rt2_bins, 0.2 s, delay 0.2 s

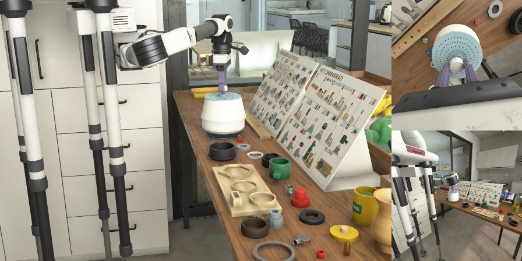R 516 -199 178, 0 0 -100, -61 -79 0, 32. Base. Camera -273 -1662 527, 40 87 -29, 90 -43 -3

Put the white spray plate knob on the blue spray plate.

0 128 128 125 128 128 128 205 128 128 128
